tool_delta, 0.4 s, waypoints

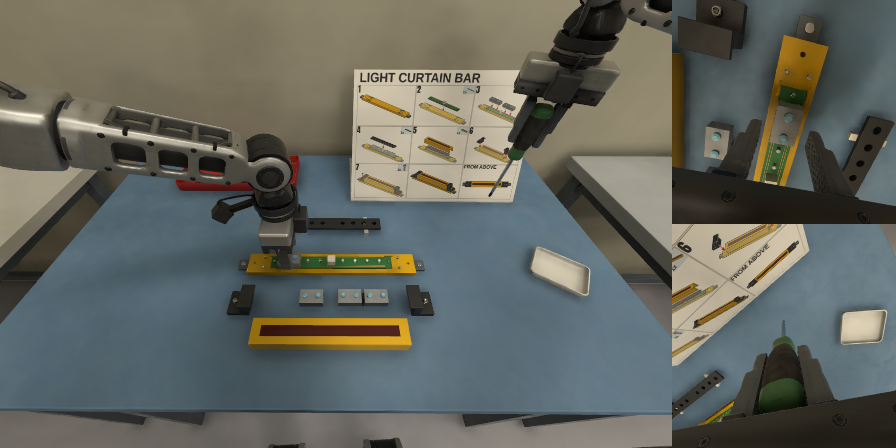R 341 244 422, 0 100 0, 89 0 -45, 29. L -93 416 293, 0 100 1, 0 -1 100, 46. Base. Head -2 49. Camera 471, 0 75 66, 100 0 0

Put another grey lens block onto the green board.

R500500500500500500490 L468450490501500500500 B500500500
